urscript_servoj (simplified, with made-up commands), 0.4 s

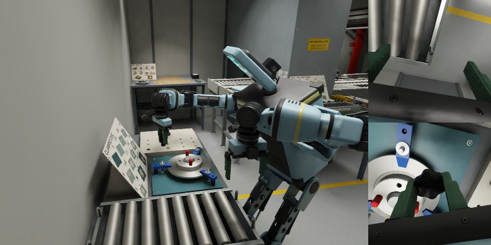R joints 116 34 -78 83 90 -104 -142, 566 -205 148, -1 0 -100, 19 -98 0, 37. L joints 151 55 -111 113 -68 92 -50, 438 279 198, 0 1 -100, -97 23 1, 110. Torso joints 426. Base. Camera 886 806 622, -37 -86 -34, -92 40 -1
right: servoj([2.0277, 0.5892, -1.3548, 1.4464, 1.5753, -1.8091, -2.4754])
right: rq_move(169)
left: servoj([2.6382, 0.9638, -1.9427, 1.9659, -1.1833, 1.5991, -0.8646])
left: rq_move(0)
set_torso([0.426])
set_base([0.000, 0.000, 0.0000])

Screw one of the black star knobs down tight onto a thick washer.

right: servoj([2.0197, 0.4234, -1.3679, 1.2813, 1.5333, -1.7776, -2.8523])
right: rq_move(199)
left: servoj([2.6378, 0.9632, -1.9425, 1.9665, -1.1830, 1.5983, -0.8632])
set_base([0.000, 0.000, -0.0001])
